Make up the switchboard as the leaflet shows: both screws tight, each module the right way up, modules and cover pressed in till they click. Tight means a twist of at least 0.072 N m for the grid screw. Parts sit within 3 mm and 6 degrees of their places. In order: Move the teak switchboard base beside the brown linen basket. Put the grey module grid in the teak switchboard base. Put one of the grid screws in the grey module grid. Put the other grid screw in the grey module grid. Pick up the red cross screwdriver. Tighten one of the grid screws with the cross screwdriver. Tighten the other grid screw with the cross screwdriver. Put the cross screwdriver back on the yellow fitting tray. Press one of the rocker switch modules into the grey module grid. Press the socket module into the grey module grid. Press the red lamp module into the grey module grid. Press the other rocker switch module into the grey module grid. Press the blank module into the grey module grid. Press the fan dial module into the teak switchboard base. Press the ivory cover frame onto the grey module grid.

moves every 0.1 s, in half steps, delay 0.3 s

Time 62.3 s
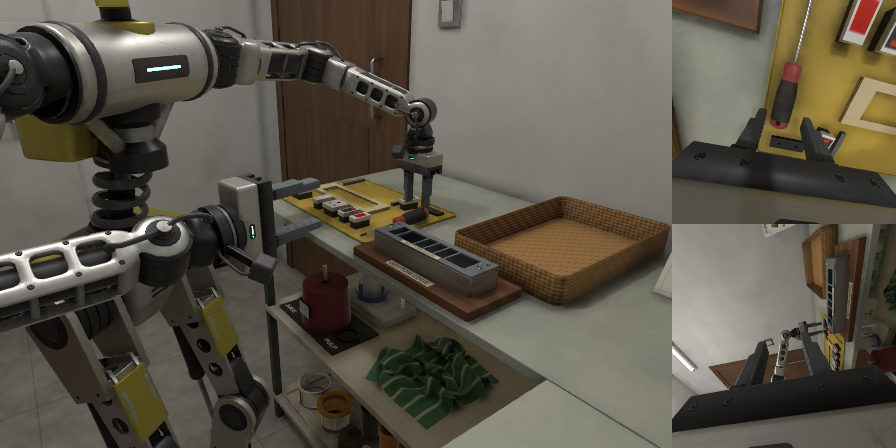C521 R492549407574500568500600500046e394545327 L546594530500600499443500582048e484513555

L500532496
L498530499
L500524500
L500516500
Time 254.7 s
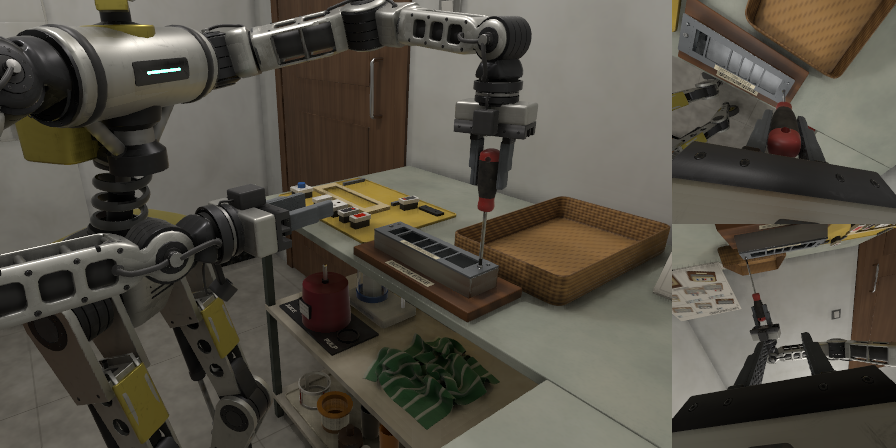C521 R492550407574501568433505574048e396542325 L559554438500600500570500429033e514493494

L500508500500624500500
L502508501502622501500
L500508500502622501500
L499508502500624500500
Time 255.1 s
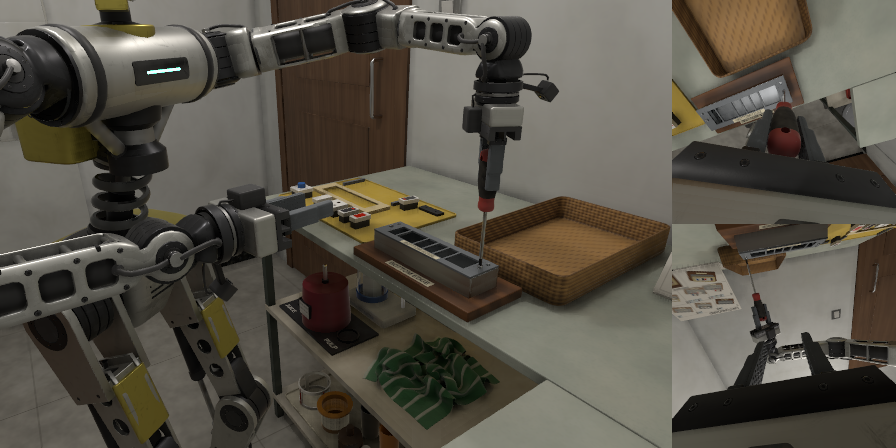C521 R492550407574501568433505574048e396542325 L559554438501600500488500401033e514494494

L499508502500624500500
L502510501500622500500
L502510501502622501500
L502510501502622501500
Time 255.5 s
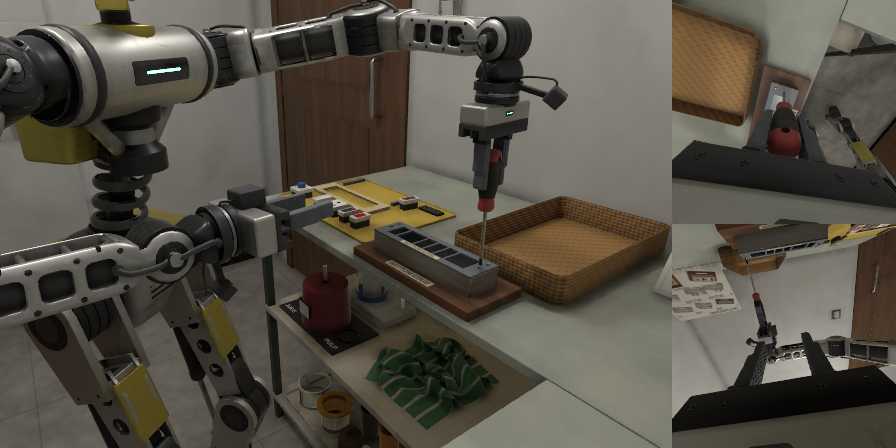C521 R492550407574501568433505574048e396542325 L559554438500600500421501438033e515495494

L500510500500622500500
L499510502500622500500
L501510503500624500500
L502510501502624501500e501504498
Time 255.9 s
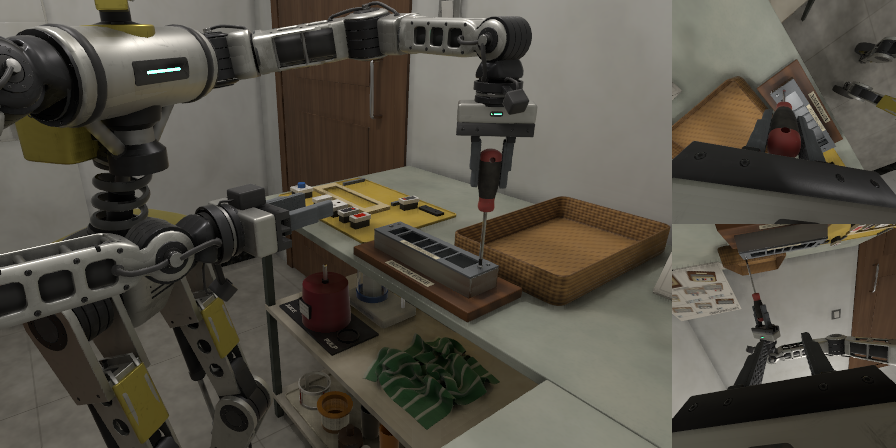C521 R492550407574501568433505574048e396542325 L559554438500600500403500523033e515497494

L502508501502612501500
L500500500
L499494502500500500500
L499492502500442500500
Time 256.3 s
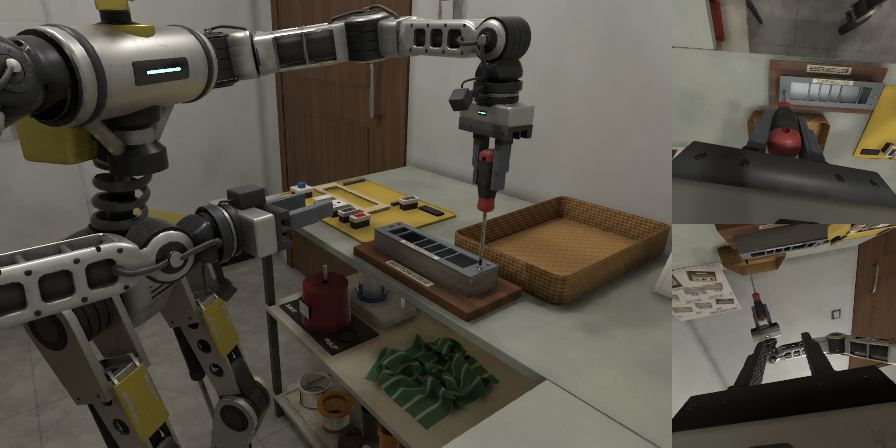C521 R492550407574501568433505574048e396542325 L559554438501600500468500595033e515498495

L500494500500402500500
L501498498498386499500
L502500501498384499500
L499500502500382500500
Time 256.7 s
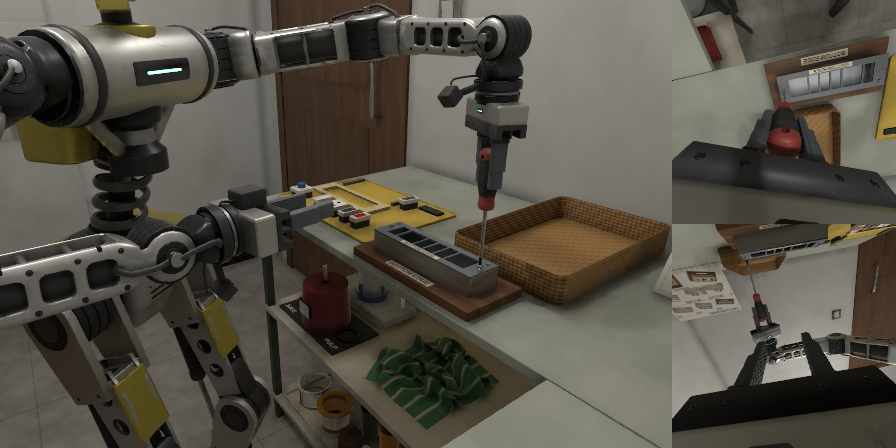C521 R492550407574501568433505574048e396542325 L559553438500600500475500597033e515498495

L500500500500382500500e500490496
L500500500498382499500
L500498500498382499500
L500498500500382500500
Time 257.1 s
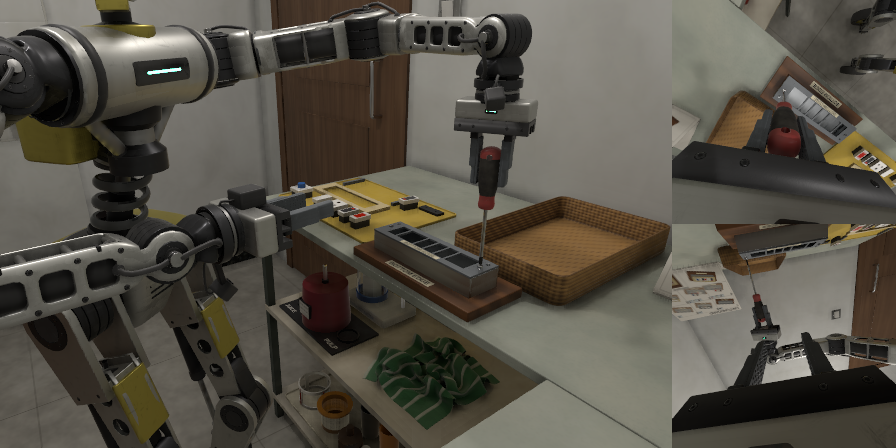C521 R492550407574501568433505574048e396542325 L560553438500600500410500544033e515497495

L500500500500382500500
L500500500500382500500
L500500500498382499500e499488497
L500500500498382499500
